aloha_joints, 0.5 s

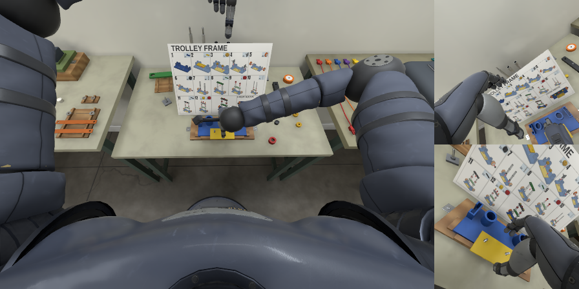R joints 85 22 -114 115 36 -76 108, 470 -25 76, 0 1 -100, 100 2 0, 68, tips 15 5 124, 23 88 125, 6 89 125, -10 41 65, -22 39 59. L joints 108 12 -77 87 71 -97 72, 556 -26 424, 0 0 -100, -100 0 0, 96, tips 15 12 123, 21 -106 124, 4 -106 125, -13 -107 122, -28 -104 102. Torso joints 642. Base. Head 0 63. Camera 113 0 613, 45 0 -89, 0 -100 0
[1.882, 0.214, -1.352, 1.525, 1.236, -1.693, 1.254, 1.00, 0.015, 0.012, 0.123, 0.021, -0.106, 0.124, 0.004, -0.106, 0.125, -0.013, -0.107, 0.122, -0.028, -0.104, 0.102, 1.491, 0.380, -1.994, 2.004, 0.636, -1.327, 1.879, 0.71, 0.015, 0.005, 0.124, 0.023, 0.088, 0.125, 0.006, 0.089, 0.125, -0.010, 0.041, 0.065, -0.022, 0.039, 0.059, 0.642, 0.000, 0.000, 0.000, -0.001, 1.100]

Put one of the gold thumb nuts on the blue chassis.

[1.889, 0.218, -1.348, 1.545, 1.239, -1.703, 1.269, 1.00, 0.015, 0.012, 0.123, 0.021, -0.106, 0.124, 0.004, -0.106, 0.125, -0.013, -0.107, 0.122, -0.028, -0.104, 0.102, 1.494, 0.381, -1.993, 2.021, 0.630, -1.341, 1.890, 0.71, 0.015, 0.005, 0.124, 0.023, 0.088, 0.125, 0.006, 0.089, 0.125, -0.010, 0.041, 0.066, -0.021, 0.040, 0.059, 0.642, 0.056, 0.000, 0.001, -0.002, 1.100]
